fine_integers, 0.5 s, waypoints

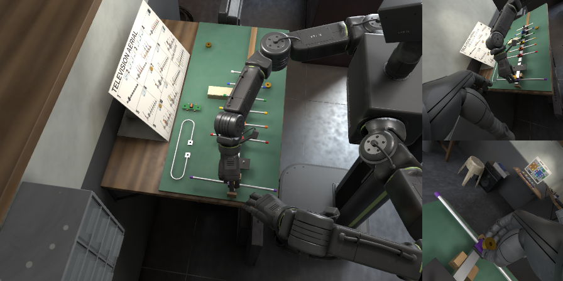R 445 244 81, 0 0 -100, -17 99 0, 17, tips 12 25 104, 20 55 105, 5 54 105, -8 36 47, -18 35 43. L 344 419 302, 0 0 -100, -70 72 0, 81, tips 13 10 103, 18 -89 104, 3 -90 105, -11 -90 102, -24 -88 86. Base. Camera 420 700 1122, 10 -49 -87, -99 -16 -2
44547,24385,8070,-2697,31254,-61,1689,1233,2497,10372,2015,5479,10491,504,5415,10519,-825,3633,4675,-1841,3516,4292,34440,41899,30203,11785,-29094,-18,8060,1265,1036,10330,1771,-8905,10425,334,-8954,10525,-1053,-9011,10210,-2365,-8788,8574,0,0,0

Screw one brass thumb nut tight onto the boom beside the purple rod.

44570,24399,7431,-2697,31253,-66,157,1412,4177,9781,1880,4589,10191,493,4603,10211,-831,3649,4650,-1784,3438,4357,34451,41892,30202,11787,-29099,-32,8060,1266,1035,10330,1773,-8904,10425,333,-8953,10525,-1053,-9011,10210,-2366,-8788,8574,-12,12,0
